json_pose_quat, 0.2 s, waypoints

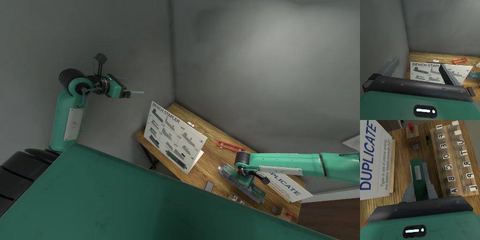R 369 -301 74, -20 -52 -83, -93 37 -1, 32. L 492 375 474, 77 -29 -57, -41 -91 -9, 110. Base. Camera 125 25 835, 57 20 -80, 32 -95 0
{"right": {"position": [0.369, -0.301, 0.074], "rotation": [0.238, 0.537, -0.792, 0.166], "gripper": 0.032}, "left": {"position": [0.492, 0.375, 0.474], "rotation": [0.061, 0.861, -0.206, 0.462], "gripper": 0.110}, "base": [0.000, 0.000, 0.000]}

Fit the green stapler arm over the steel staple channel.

{"right": {"position": [0.370, -0.301, 0.071], "rotation": [0.227, 0.542, -0.793, 0.161], "gripper": 0.022}, "left": {"rotation": [0.063, 0.860, -0.204, 0.464]}}
